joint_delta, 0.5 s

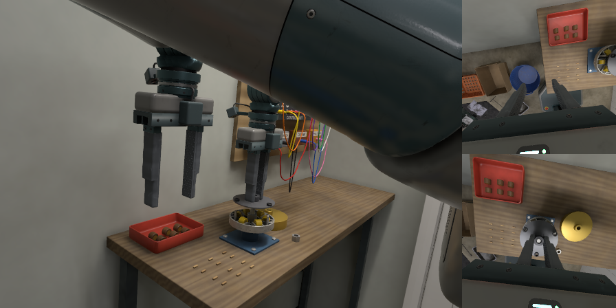R joints 106 28 -102 114 -79 80 -95, 524 -84 118, 0 0 -100, -3 -100 0, 24. L joints 117 43 -107 119 108 -82 71, 511 198 178, 0 0 -100, -2 -100 0, 69. Torso joints 574. Base. Camera 125 545 349, 60 -78 -18, -78 -62 9

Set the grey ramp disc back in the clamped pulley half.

R473498486504467484509476 B500500500
